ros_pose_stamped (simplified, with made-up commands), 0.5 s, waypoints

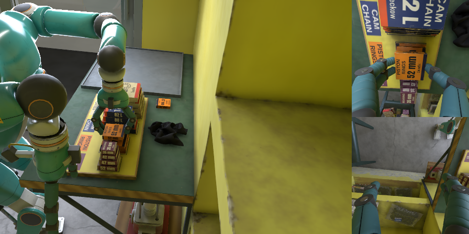R 340 -523 164, 0 -1 -100, 0 100 -1, 126, tips 0 -75 146, 12 74 147, -12 74 147. L 420 -185 79, 0 1 -100, 99 -12 0, 58, tips 0 38 145, 12 -37 147, -12 -37 147. Base. Camera 480 -931 654, 14 81 -57, 99 -11 9
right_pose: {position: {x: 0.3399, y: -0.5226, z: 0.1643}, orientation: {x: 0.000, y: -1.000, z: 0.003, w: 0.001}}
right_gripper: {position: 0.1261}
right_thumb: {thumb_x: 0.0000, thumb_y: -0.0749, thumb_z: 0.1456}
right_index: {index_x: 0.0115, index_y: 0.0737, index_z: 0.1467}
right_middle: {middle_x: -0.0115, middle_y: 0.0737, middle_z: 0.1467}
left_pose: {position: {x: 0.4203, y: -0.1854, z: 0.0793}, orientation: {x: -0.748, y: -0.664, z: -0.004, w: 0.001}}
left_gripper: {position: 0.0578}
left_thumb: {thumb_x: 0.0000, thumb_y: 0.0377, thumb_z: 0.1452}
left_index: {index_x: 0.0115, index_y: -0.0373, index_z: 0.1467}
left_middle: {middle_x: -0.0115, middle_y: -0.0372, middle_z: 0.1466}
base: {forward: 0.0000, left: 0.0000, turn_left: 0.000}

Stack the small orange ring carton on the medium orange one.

right_pose: {position: {x: 0.3399, y: -0.5225, z: 0.1637}, orientation: {x: -0.001, y: -1.000, z: -0.001, w: 0.000}}
right_index: {index_x: 0.0115, index_y: 0.0736, index_z: 0.1468}
right_middle: {middle_x: -0.0115, middle_y: 0.0736, middle_z: 0.1468}
left_pose: {position: {x: 0.4200, y: -0.1830, z: 0.0649}, orientation: {x: -0.747, y: -0.664, z: -0.003, w: 0.000}}
left_gripper: {position: 0.0435}
left_thumb: {thumb_x: 0.0000, thumb_y: 0.0193, thumb_z: 0.1414}
left_index: {index_x: 0.0115, index_y: -0.0220, index_z: 0.1445}
left_middle: {middle_x: -0.0115, middle_y: -0.0228, middle_z: 0.1447}
base: {forward: -0.0006, left: -0.0005, turn_left: 0.000}
